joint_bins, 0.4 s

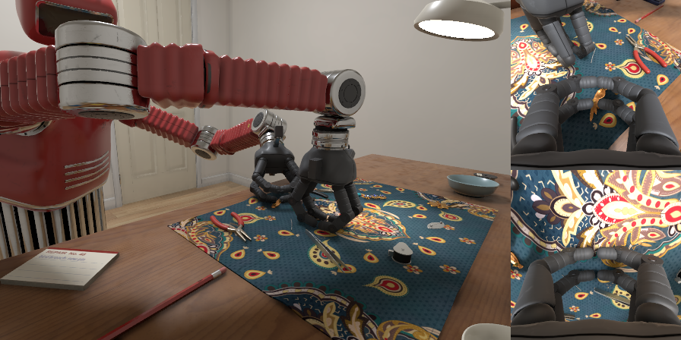R joints 117 32 -104 58 -78 87 -113, 719 -288 -4, 0 1 -100, 75 -66 0, 3, tips 18 -10 129, 18 9 129, -18 9 128, -18 -9 128. L joints 82 2 -56 71 -98 60 -123, 647 -204 19, 8 -82 -56, -100 -10 0, 0, tips 18 6 131, 18 -5 132, -18 -11 131, -18 11 131. Torso joints 185. Camera 594 -757 222, 0 97 -25, 100 1 2

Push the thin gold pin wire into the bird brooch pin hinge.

129 128 128 128 128 129 128 7 128 129 128 128 127 127 128 126 128 128 129 128 128 128 128 128 128 128 128 0 128 128 128 128 128 128 128 128 128 128 128 128 128
